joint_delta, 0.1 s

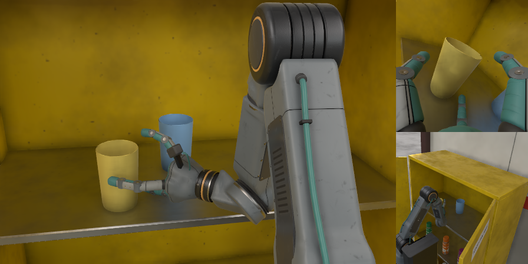R joints 93 28 137 -27 -97 134, 239 -486 88, 79 -61 -1, -61 -79 -4, 131, tips 0 -74 147, 64 37 147, -64 37 146. Torso joints 588. Camera 263 259 459, -18 -91 -37, -98 19 2

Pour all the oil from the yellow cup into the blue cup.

R465513474525521497501t500500500i500500500m500500500
